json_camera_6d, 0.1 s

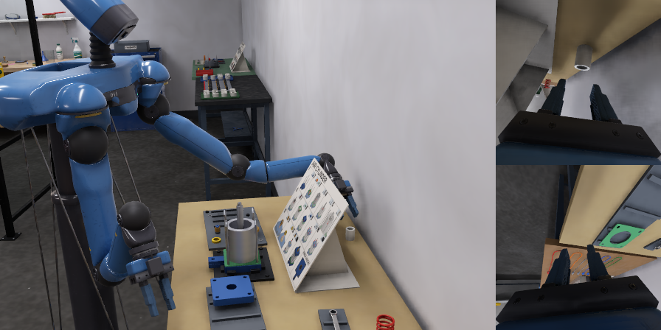R -199 333 1237, 32 94 -13, 82 -20 54, 32. L 342 168 1818, 28 78 -56, 95 -14 28, 45. Base. Camera 843, -3 -95 -32
{"right": {"position": [-0.199, 0.333, 1.237], "rotation": [-0.477, 0.279, 0.833, 0.818, -0.204, 0.537], "gripper": 0.032}, "left": {"position": [0.342, 0.168, 1.818], "rotation": [-0.145, 0.607, 0.782, 0.950, -0.136, 0.282], "gripper": 0.045}, "base": [0.000, 0.000, 0.000]}

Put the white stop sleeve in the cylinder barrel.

{"right": {"position": [-0.199, 0.333, 1.237], "rotation": [-0.477, 0.279, 0.833, 0.818, -0.204, 0.537], "gripper": 0.032}, "left": {"position": [0.348, 0.198, 1.820], "rotation": [-0.152, 0.602, 0.784, 0.950, -0.130, 0.284], "gripper": 0.045}, "base": [0.000, 0.000, 0.000]}
